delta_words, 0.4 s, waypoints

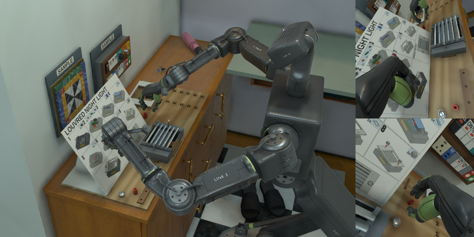R -104 1090 1506, -10 99 3, -94 -11 33, 28, tips 15 25 124, 24 68 125, 6 68 125, -10 40 66, -21 39 60. L -186 1038 1153, 0 100 0, 18 0 -98, 0, tips 21 -44 80, 18 -46 124, 6 -44 74, -10 -40 66, -23 -39 60. Base. Camera 1181, 1 61 80, 100 -2 0

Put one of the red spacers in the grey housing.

R left 22 down 30 away 36 tipnear 2 tipright 6 close 1t500500500i500499500m500500500r500500499l500500500 L right 0t501499500i500498500m500501500r500500500l500500500 B500500500
